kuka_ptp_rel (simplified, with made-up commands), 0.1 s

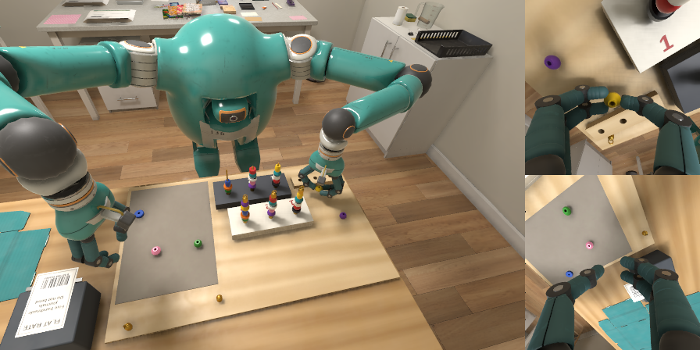R joints 125 75 -86 87 107 -93 66, 560 -282 173, 0 0 -100, 89 -46 0, 22, tips 0 -21 146, 12 19 147, -12 19 147. L joints 95 76 -64 125 -90 88 -56, 424 208 41, 1 1 -100, -61 -79 -2, 13, tips 0 18 129, 12 -13 131, -12 -12 131. Torso joints 383. Base. Camera 840 -95 622, -65 20 -74, 24 97 5

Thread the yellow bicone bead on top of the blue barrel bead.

R: PTP_REL {A1 0.05, A2 -0.03, A3 0.01, A4 -0.01, A5 0.00, A6 -0.04, A7 0.04}
L: PTP_REL {A1 2.57, A2 -1.58, A3 1.33, A4 -0.27, A5 2.68, A6 2.33, A7 1.48}
L: GRIP(0.0)
